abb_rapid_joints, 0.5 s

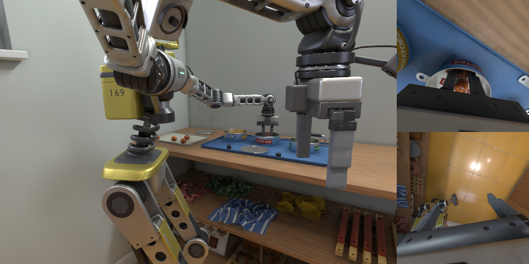R joints -16 117 8 107 112 -74 19, 376 -413 212, 0 0 -100, 0 -100 0, 110. L joints 48 53 -37 54 -119 88 67, 481 520 26, 0 0 -100, 98 -22 0, 28. Torso joints 414. Base. Camera 239 -756 332, -10 97 -20, 99 10 -4
T_ROB_R: MoveAbsJ [-16.0,116.5,7.7,106.8,112.3,-74.1,19.2], vmax, fine, tool0;
T_ROB_R: g_MoveTo 110.0;
T_ROB_L: MoveAbsJ [47.9,52.8,-37.5,53.6,-118.8,88.3,67.3], vmax, fine, tool0;
T_ROB_L: g_MoveTo 27.6;
Set_torso [414.1];
Set_base [0.0,0.0,0.0];

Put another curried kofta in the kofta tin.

T_ROB_L: MoveAbsJ [49.4,56.1,-36.7,59.0,-117.3,93.2,69.4], vmax, fine, tool0;
T_ROB_L: g_MoveTo 42.6;
